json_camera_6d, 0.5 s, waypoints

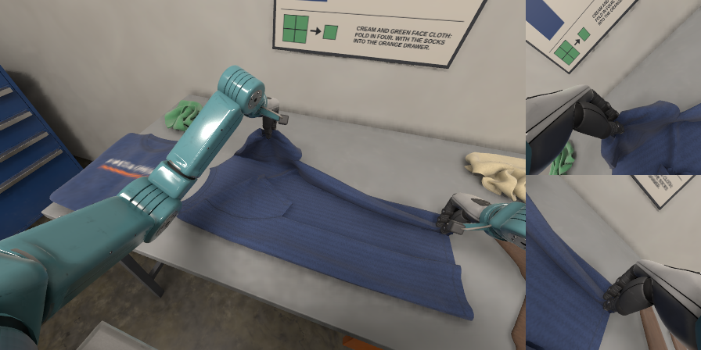R 437 122 541, 3 64 77, 35 -73 59, 0, tips 13 37 125, 22 49 125, 2 51 126. L 19 -121 633, 5 59 80, -34 77 -55, 0, tips 15 -39 125, 22 -52 126, 5 -49 125. Base. Head 20 46. Camera 1332, 0 -70 -72
{"right": {"position": [0.437, 0.122, 0.541], "rotation": [-0.938, -0.246, 0.244, 0.345, -0.730, 0.590], "gripper": 0.000, "thumb": [0.013, 0.037, 0.125], "index": [0.022, 0.049, 0.125], "middle": [0.002, 0.051, 0.126]}, "left": {"position": [0.019, -0.121, 0.633], "rotation": [0.940, 0.245, -0.238, -0.338, 0.766, -0.547], "gripper": 0.000, "thumb": [0.015, -0.039, 0.125], "index": [0.022, -0.052, 0.126], "middle": [0.005, -0.049, 0.125]}, "base": [0.000, 0.000, 0.000], "head": [0.350, 0.798]}

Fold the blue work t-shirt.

{"right": {"position": [0.446, 0.103, 0.560], "rotation": [-0.938, -0.246, 0.245, 0.345, -0.731, 0.588], "gripper": 0.001, "thumb": [0.021, 0.080, 0.101], "index": [0.017, 0.023, 0.110], "middle": [0.005, 0.037, 0.117]}, "left": {"position": [0.019, -0.121, 0.633], "rotation": [0.940, 0.244, -0.238, -0.338, 0.763, -0.551], "gripper": 0.000, "thumb": [0.021, -0.081, 0.101], "index": [0.018, -0.024, 0.111], "middle": [0.005, -0.036, 0.118]}, "base": [-0.027, 0.000, 0.000], "head": [0.352, 0.797]}
